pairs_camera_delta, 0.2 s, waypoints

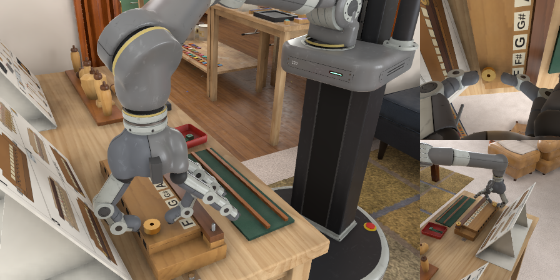R -91 134 613, -1 88 48, 94 -15 29, 38, tips 0 -32 158, 30 124 157, 0 29 160, -30 125 157. Camera 476, 1 -88 -48

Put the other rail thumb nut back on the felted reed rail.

position x=+1 y=+0 z=-1 rotation rx=-0.1 ry=+0.0 rz=+0.0 grip=-12 thumb thumb_x=+0 thumb_y=+9 thumb_z=+0 index index_x=+0 index_y=+0 index_z=+0 middle middle_x=+0 middle_y=-9 middle_z=+0 ring ring_x=+0 ring_y=+0 ring_z=+0
